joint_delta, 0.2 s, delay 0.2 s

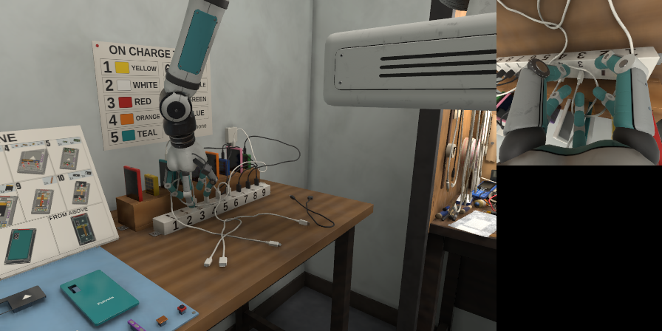R joints -11 60 93 -48 27 28, 649 26 86, 20 -31 -93, 90 44 5, 45, tips 0 -37 146, 49 -16 147, 20 27 146, -13 18 146, -21 -7 147. Torso joints 851. Base. Camera -31 560 354, 65 -72 -23, -74 -67 -1

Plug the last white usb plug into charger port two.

R492423566617504397501t500500500i500500500m501500500r500500500l500500500 B500500500
